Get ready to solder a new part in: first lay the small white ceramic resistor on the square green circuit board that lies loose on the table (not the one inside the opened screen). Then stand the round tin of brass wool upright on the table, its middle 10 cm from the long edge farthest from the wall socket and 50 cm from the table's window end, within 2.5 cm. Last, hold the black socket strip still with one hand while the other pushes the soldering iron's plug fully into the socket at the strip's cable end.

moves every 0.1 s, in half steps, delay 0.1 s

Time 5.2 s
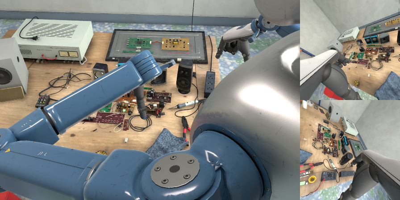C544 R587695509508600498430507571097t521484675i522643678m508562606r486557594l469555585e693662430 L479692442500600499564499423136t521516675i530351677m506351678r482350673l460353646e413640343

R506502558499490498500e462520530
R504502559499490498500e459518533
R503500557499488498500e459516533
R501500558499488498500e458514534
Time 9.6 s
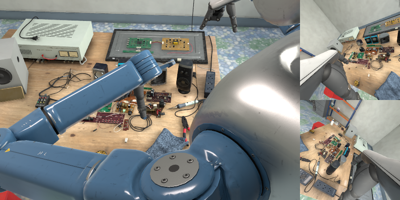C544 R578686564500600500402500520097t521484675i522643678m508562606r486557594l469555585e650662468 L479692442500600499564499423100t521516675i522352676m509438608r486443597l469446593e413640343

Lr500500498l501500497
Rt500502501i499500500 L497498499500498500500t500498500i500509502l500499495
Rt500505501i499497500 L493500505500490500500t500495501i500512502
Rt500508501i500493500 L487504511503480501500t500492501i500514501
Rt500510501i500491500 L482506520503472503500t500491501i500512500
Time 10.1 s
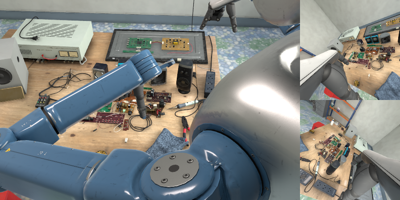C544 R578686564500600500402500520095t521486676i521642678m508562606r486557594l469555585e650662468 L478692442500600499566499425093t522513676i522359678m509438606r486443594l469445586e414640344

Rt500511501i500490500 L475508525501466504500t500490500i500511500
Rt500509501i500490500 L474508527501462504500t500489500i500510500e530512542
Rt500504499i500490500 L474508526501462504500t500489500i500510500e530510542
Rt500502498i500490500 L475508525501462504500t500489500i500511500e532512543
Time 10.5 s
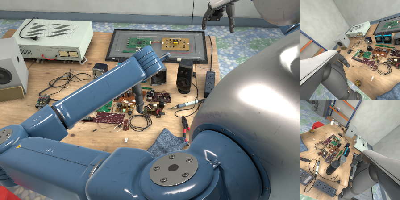C544 R578686564500600500402500520074t522500679i521629678m508562606r486557594l469555585e650662468 L474694448499600501582501442073t522501676i522374678m509438606r486443594l469445585e418643350

Rt500505499i500489500 L475510525501462504500t500489500i500511497e532512543
Rt500508500i500489498 L476508527502462506500t500489500i500511491e529498547
Rt500510500i500494499 L476506527502464506500t500489500i500510485e524480549
Rt500511500i500496498 L477506524501468504500t500490495i502509482e518468546
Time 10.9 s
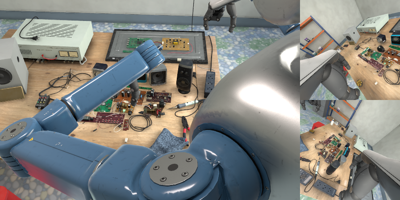C544 R578686564500600500402500520062t522505677i521615678m508562606r486557594l469555585e650662468 L469696453497600501594503466052t522487676i522389674m509438606r486443594l469445585e424645358

Rt500511500i500498498 L481506518501474504500t500490489i502509488e514468540
Rt500509498i500498497 L488500509501484502500t501490484i502509494e508478527
Rt500505499i500497498 Lt499495490i500504499
Rt500510500i501489498m500500497r500501497l501501497 Lt500496490i500504500
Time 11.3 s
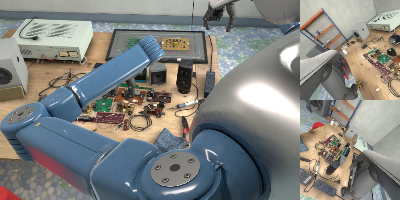C544 R578686564500600500402500520047t522518677i522611675m508562606r486557594l469555585e651662468 L465698458495600501599505484032t522473666i524402657m509438606r486443594l469445585e426639364

Rt500500501i500501500m501500500r500501500l501500500 Lt501495493i500504500
Rt500502498i500502500 L499498498t502491494
Rt499499497i499507501m500500502r500500502 Lt501493499i500501500
Rt497501497 Lt500498500i501505498m500500499r500500498l501499498
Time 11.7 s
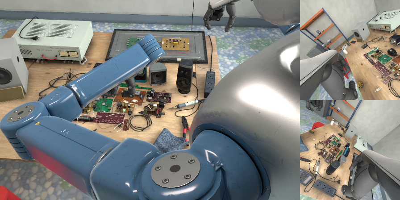C544 R578686564500600500402500520041t522522676i522608674m509562605r486557593l470555585e651662468 L465697458495600501599505484023t523466655i524406657m509438605r486443594l469445585e426639365

Rt496501498 L499496496t500505500i500501500m500499500r500499500l501500499
Rt500499499 Lt500502499r500500501
Lt501497499m500500501r500500501
Li500502499
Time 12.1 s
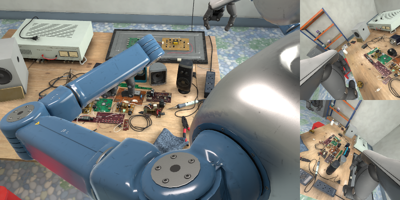C544 R578686564500600500402500520041t519524673i521611675m509562606r486557594l470555585e651662468 L465697457495600501599505484022t523466655i524408657m509438605r486443594l470445584e426639364

Rt499499500 Lt501490497i501508497m500500497r500499496l500499497
Rt499500500 Lt500497500i500500499m500499500r500499500l500499500
L501500497t500497499i500502499m500500499r500500499l501500500
R501504497e491508504 L501506497t500502501i499496501m500500502r500501502l500500502e504508505
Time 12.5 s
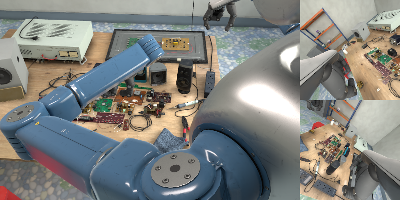C544 R578686564500600500402500520042t520522673i521611675m509562606r486557594l470555585e650662468 L465697457495600501599505484011t524458653i525412655m509438603r486442592l470444583e426639364

R501514497e491518504 L501514497e504518505
R499526496e491528504 L499524498t500501501r500500501l500500501e504528505
R499532498e493534505 L499534498i500499501e503536503
R499540498e493542503 L499542498e503544503
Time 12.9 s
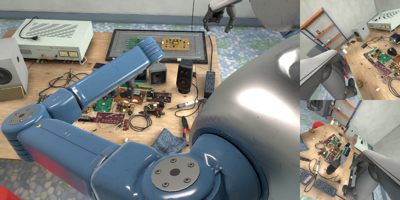C544 R578690564500600500402500520042t520523673i521611675m509562606r486557594l470555585e650665468 L465700457495600501599505484015t524459654i524408656m509438605r486443594l469444585e426642365

R501548497e493546503 L499550498e503550503
R500552496e494548500 L499552498e505552502
R500546496e494546502 L500548496e503548503
R499544498e493544503 L500546496e503546503
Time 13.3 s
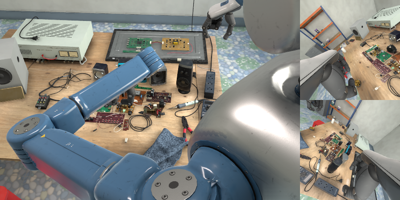C544 R578700564500600500402500520042t520523673i521611675m509562606r486557594l470555585e650675467 L465711458495600501599505484015t524459655i525408657m509438605r486443594l470444585e426651364

R499538498e493542505 L499540498e503544503
R499540498e493542505 L499540498e503544503
R499540498e493544505 L499540498e504544505
R501540497e493544505 L501542497e503546503
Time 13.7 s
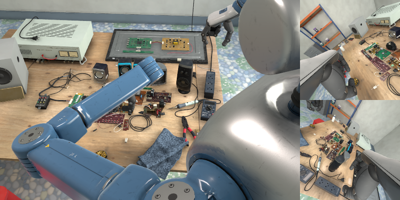C544 R578709564500600500402500520042t520523673i521611675m509562606r486557594l470555585e650684467 L465720458495600501599505484015t524459655i525408657m509438605r486443594l470444585e426660364

R501540497e493544503 L499544498e503546503
R501538497e494542502 L499540498e503544503
R499538496e493542503 L499538498e503542503
R499538496e493540505 L501538497e503542503
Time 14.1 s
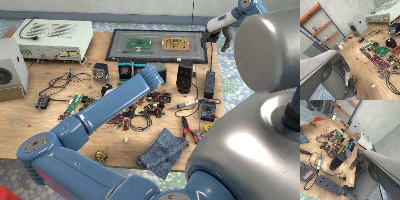C544 R578718564500600500402500520042t520523673i521611675m509562606r486557594l470555585e650693467 L465729458495600501599505484015t524459655i525408657m509438605r486443594l470444585e426669364

R499538498e493540505 L501538497e503542503
R501536497e495540504 L499538498e503542503
R501536497e495540504 L499538498e501542504
R499538498e495542504 L499540498e503544503
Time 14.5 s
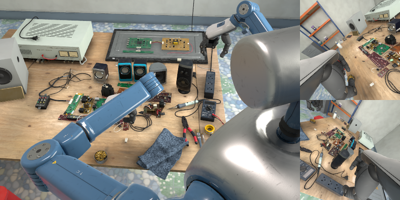C544 R578726564500600500402500520042t520523673i521611675m509562606r486557594l470555585e650701468 L465737458495600501599505484015t524459655i525408657m509438605r486443594l470444585e426678364

R499542498e493544503 L501542497e503546503
R499542498e493544503 L501544497e503546503
R501540497e494544502 L499542498e503544503
R501538497e495542504 L499540498e501544504
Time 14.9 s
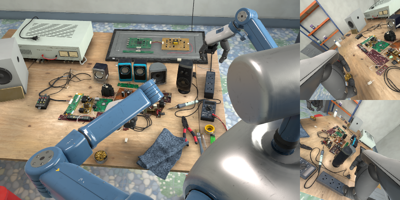C544 R578735564500600500402500520042t520523673i521611675m509562606r486557594l470555585e650710468 L465746457495600501599505484015t524459655i525408657m509438605r486443594l470444585e426687364

R499538498e495544504 L499540498e501544504
R499542498e493546503 L501542497e503548503
R499542498e493546503 L499544498e503548503
R501542497e494544502 L499544498e503546503
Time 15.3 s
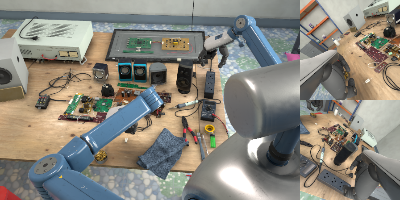C544 R578744564500600500402500520042t520523673i521611675m509562606r486557594l470555585e650719468 L465755457495600501599505484015t524459655i525408657m509438605r486443594l470444585e426696364

R501540497e494542502 L499540498e501544504
R499532498e495540504 L501534497e501540504
R499524498e494534507 L501524497e501534504
R499512498e495522504 L499514498e501522504
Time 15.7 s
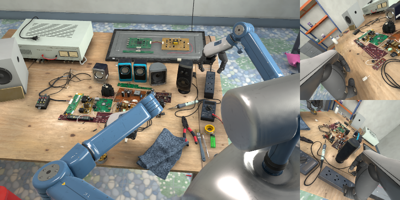C544 R578753564500600500402500520042t520523673i521611675m509562606r486557594l470555585e650728468 L465764457495600501599505484015t524459655i525408657m509438605r486443594l470444585e426704364

hold
hold
hold
hold
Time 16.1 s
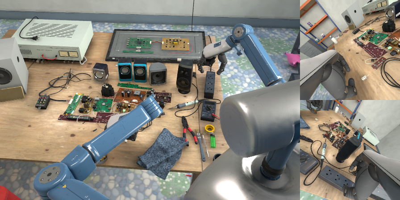C544 R578754564500600500402500520042t520523673i521611675m509562606r486557594l470555585e650730468 L465765457495600501599505484015t524459655i525408657m509438605r486443594l470444585e426707365

L503516507e505492513
L508530516e510480524
L512544525e517472536
R501498497 L514548529e523482536
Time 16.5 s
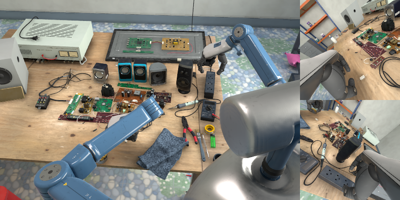C544 R578754564500600500402500520042t520523673i521611675m509562606r486557594l470555585e650731468 L466769459495600501599505484015t524459655i525408657m509438605r486443594l470444585e426705367

L510552524e524502527
L506546515
L502536506
L501524502503498501500
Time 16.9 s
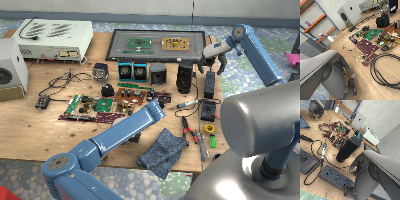C544 R578755564500600500402500520042t520523673i521611675m509562606r486557594l470555585e650731468 L468779464495600500599505484015t524459655i525408657m509438605r486443594l470444585e430704372

R499496498 L500512500
hold
hold
L499506498t502501502
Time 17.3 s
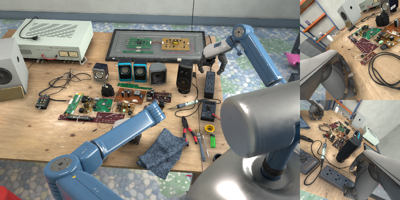C544 R578754564500600500402500520042t520523673i521611675m509562606r486557594l470555585e650731468 L468782465495600501599505485015t523459653i525408656m509438605r486443594l470444585e431706372

L499504498t502499501i500501500
L499502498t501496501i500505500
hold
Li500505500
Lt501498501i501505500
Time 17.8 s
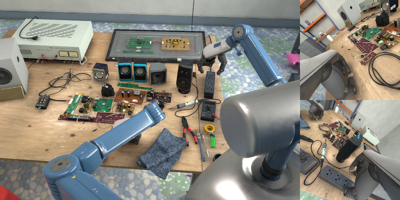C544 R578755564500600500402500520042t520523673i521611675m509562606r486557594l470555585e650731468 L468781465495600501599505485010t524456654i525411656m509438605r486443594l470444585e431706372

Li501505500
Lt501498501i501505500
Lt500497500i500505500
Lt500497500i500505500
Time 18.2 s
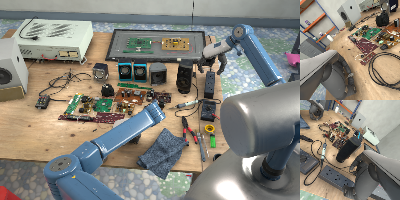C544 R578755564500600500402500520042t520523673i521611675m509562606r486557594l470555585e650731468 L468781465495600501599505485006t524454654i526417656m509438605r486443594l470444585e431706372

Lt500496500i500505500
Lt500496501i500504501
Lt500496501i500504501
Lt500501500i500501500
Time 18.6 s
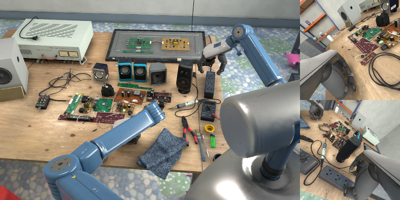C544 R578755564500600500402500520042t520523673i521611675m509562606r486557594l470555585e650731468 L468781465495600501599506485000t524451654i526422656m509438605r486443594l470444585e431706372

Lt500500499i500502499r500500499l501500499
Lt501497498i501504497m500500496r500500496l501500497
Lt501495498i501505497l501499496
Lm500500495r500500496
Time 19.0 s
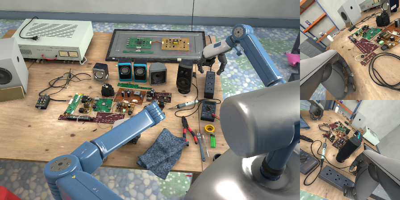C544 R578755564500600500402500520042t520523673i521611675m509562606r486557594l470555585e650731468 L467782465494600501599506485000t524450654i526423656m509438604r486443593l470444584e431706372

Lt501495499i501505499m500500495r500500496l501499496
Lr500500496
Lm500500496r500499496l500499497
Lm500500496r500499496l500499497
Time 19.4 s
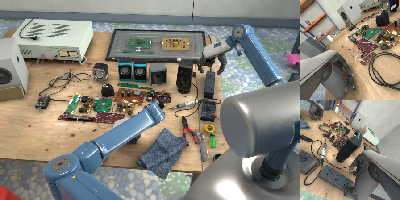C544 R578755564500600500402500520042t520523673i521611675m509562606r486557594l470555585e650731468 L468782465494600501599506485000t524449654i527424656m509438598r486443587l470443579e431706372

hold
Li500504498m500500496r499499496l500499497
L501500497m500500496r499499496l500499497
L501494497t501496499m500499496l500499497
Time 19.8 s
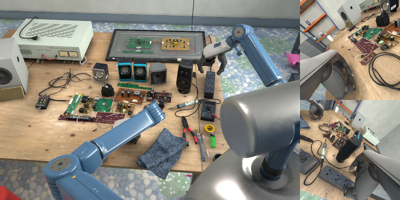C544 R578755564500600500402500520042t520523673i521611675m509562606r486557594l470555585e650731468 L468782465494600501599506485000t524449654i527424656m509438593r486442583l470442575e431706372

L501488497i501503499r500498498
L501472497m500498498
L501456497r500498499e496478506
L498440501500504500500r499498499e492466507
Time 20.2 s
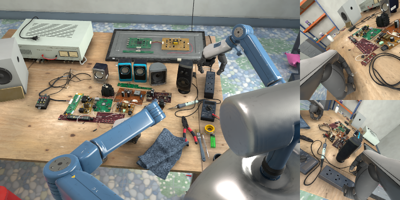C544 R578755564500600500402500520042t520523673i521611675m509562606r486557594l470555585e650731468 L468779465495600501599506485000t524449654i527423657m509437589r486441580l469441573e431705372

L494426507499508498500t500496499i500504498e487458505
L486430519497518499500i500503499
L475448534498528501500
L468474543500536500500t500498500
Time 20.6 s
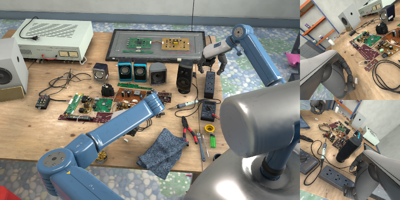C544 R578755564500600500402500520042t520523673i521611675m509562606r486557594l470555585e650731468 L467766466495600501598505479000t525445653i527427655m509436588r485439579l469441572e428697372

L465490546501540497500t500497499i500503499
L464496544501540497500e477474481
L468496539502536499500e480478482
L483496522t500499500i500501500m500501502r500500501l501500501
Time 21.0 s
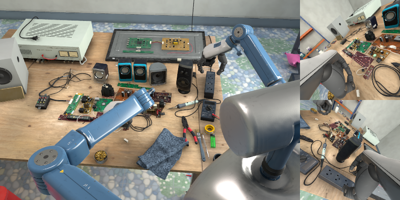C544 R578755564500600500402500520042t520523673i521611675m509562606r486557594l470555585e650731468 L460763476496600500589504454000t524445653i527427655m509436588r485439579l469441572e423690369

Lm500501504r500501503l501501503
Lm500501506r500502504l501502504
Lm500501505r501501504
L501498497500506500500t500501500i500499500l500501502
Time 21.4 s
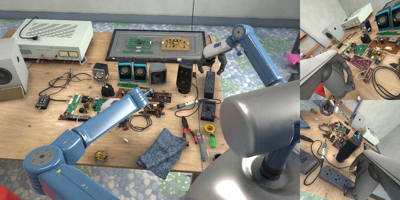C544 R578755564500600500402500520042t520523673i521611675m509562606r486557594l470555585e650731468 L458763479496600502584505446000t524445654i527427656m509437592r486440582l469442575e422689368

L501498497498516501500t500506501i499492501m500502505r501501503l500501502
L502498495500526500500t500512503i498484500m500503506r499499505l500500505
L503500492502532499500t500512501i498484500m499500510r499499506l500500505
L503500490502536499500i498488500m499498506r499499505
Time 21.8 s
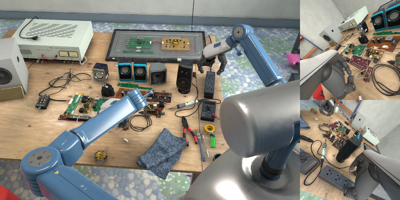C544 R578755564500600500402500520042t520523673i521611675m509562606r486557594l470555585e650731468 L458763479495600501579504438000t524451655i526419657m510440598r486441587l469443579e420688366

L503500490502540499500t500504499m499498505l500500502e472488462
L503500490501540497500r500501502l501501502
L503500490501540497500m500500501
L501500491501538497500r500501501
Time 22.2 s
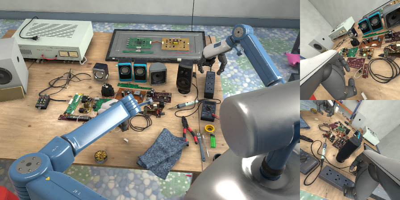C544 R578755564500600500402500520042t520523673i521611675m509562606r486557594l470555585e650731468 L459764477496600503559505420015t524459655i524408657m509438605r486440592l469443583e415686359

L501500491501538497500r500501501l501501501
L503500492501540497500r500501501
L503500492501540497500r500501501e481488469
L503500490501538497500r500501501
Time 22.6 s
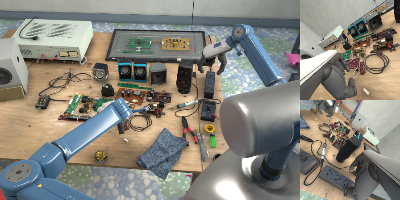C544 R578755564500600500402500520042t520523673i521611675m509562606r486557594l470555585e650731468 L459764476497600503535504406015t524459655i524407657m509438606r486442593l470445584e410685352

L503500490501538497500
L503500490501540497500
L503500492501540497500
L501500491501538497500e494482490
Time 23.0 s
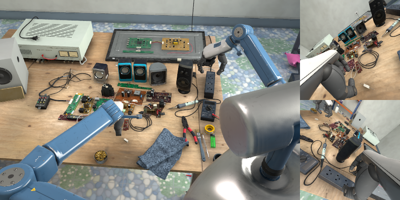C544 R578755564500600500402500520042t520523673i521611675m509562606r486557594l470555585e650731468 L460765475498600504508504400015t524459655i524407657m509438606r486443594l470445585e408682347

L503500492501538497500e496480495
L503500490501538497500
L503502490501538497500
L500500494501538497500
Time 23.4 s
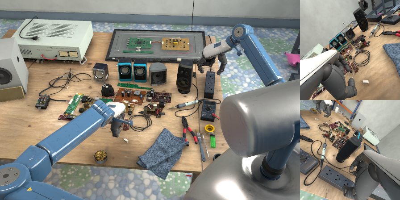C544 R578755564500600500402500520042t520523673i521611675m509562606r486557594l470555585e650730468 L461766473500600504481504402015t524459655i524407657m509438606r486443594l470445585e406678345

L502500493501540497500
L502500493499540498500
L503500492499538498500e506520509
L503500492499536498500
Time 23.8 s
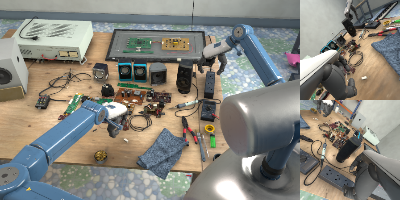C544 R578755564500600500402500520042t520523673i521611675m509562606r486557594l470555585e650730468 L461766472501600505454505411015t524459655i524407657m509438606r486443594l470445585e406677345

L502500493501530497500
L502498495501522497500
L502498495499510498500
hold
